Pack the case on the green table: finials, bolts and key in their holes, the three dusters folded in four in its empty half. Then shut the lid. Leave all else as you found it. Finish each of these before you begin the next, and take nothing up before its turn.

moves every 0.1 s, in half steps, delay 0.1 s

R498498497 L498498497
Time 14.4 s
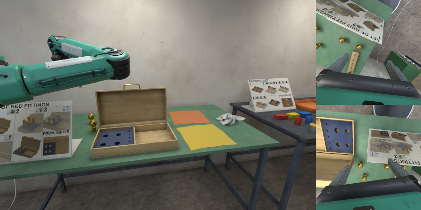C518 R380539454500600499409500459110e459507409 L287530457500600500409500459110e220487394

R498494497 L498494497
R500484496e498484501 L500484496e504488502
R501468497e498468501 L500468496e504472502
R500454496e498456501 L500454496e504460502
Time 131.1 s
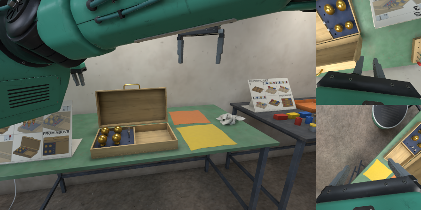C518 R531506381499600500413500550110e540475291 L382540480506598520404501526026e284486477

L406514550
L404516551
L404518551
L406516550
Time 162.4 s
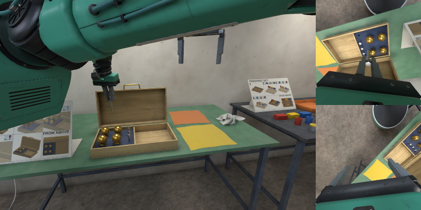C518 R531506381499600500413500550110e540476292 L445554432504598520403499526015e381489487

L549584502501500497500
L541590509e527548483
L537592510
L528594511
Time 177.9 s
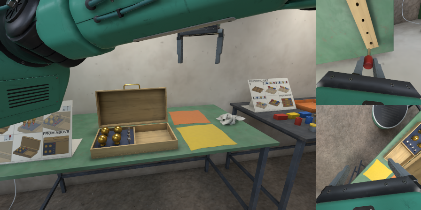C518 R531506381499600500413500550110e540475291 L286580549505598521403500526025e260490453

L567434453
L571438451
L571438451
L571438451
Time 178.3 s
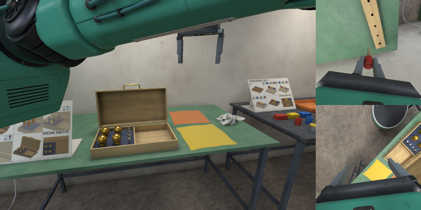C518 R531506381499600500413500550110e540475291 L299566539505598521403500526025e256489447

L571440451
L572444450
L576448447
L580456443
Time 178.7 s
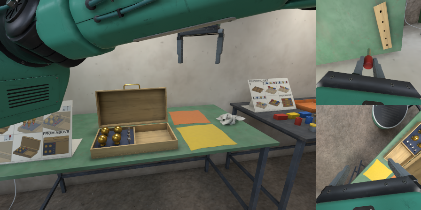C518 R531506381499600500413500550110e540475291 L314554529505598521403500526025e255488445

L581464442
L582474439
L582480439
L581484437
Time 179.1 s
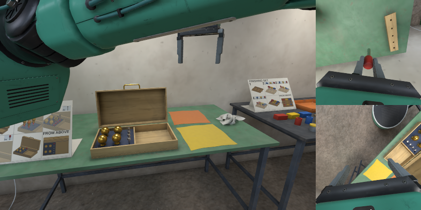C518 R531506381499600500413500550110e540475291 L331547517505598521403500526025e256488447

L584482438
L583482436
Re499498503 L583482436e534488547
L584482438e542484552
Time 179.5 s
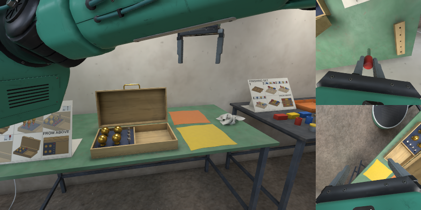C518 R531506381499600500413500550110e540475291 L348544504505598521403500526025e262487455

L582480439e550484556
L581484437e554484558
L581482437
L583482436
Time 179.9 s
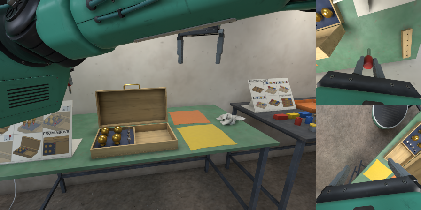C518 R531506381499600500413500550110e541475291 L365541492505598521403500526025e272483467

L583484436
L585488439
L587492443e603478565
L592500447e613478563
